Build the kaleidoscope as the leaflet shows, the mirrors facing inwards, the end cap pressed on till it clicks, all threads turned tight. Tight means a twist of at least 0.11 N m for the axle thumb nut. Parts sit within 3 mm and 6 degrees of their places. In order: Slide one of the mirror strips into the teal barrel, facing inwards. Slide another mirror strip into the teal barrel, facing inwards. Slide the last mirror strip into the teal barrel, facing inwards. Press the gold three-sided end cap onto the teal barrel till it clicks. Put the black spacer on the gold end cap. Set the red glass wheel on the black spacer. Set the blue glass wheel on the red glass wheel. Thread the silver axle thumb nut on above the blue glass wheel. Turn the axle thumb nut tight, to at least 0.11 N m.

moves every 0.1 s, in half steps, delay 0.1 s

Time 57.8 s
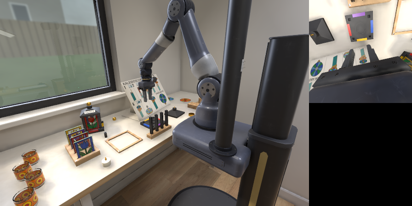C518 R482573477501600500439500421040e529457436

R398518432498508501500
R397518433500508500500
R400518434501508502500
R398518432500510503500
R398520432498510501500
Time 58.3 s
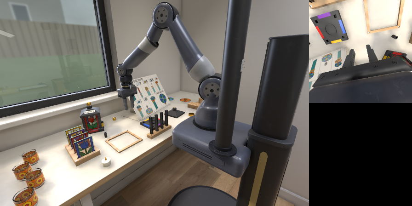C518 R454578459500600501432501426037e513463431

R400522434498508501500
R404528436498506501500
R409536439498508501500
R429548452
R454554467500504503500
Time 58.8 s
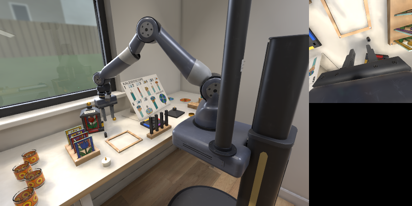C518 R427586442501600500427500432037e495477425

R478546484
R492530496
R500514500
R503504500500500500500
hold
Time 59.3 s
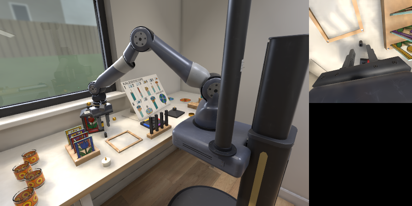C518 R422595438500600500426500433037e488485423

hold
hold
hold
R504498502
R505498503
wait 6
R500510497
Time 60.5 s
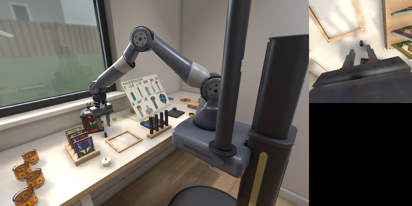C518 R423595439500600500426500433037e488485424

R498524497
R496538498
R497542500
R500534500
R502522499
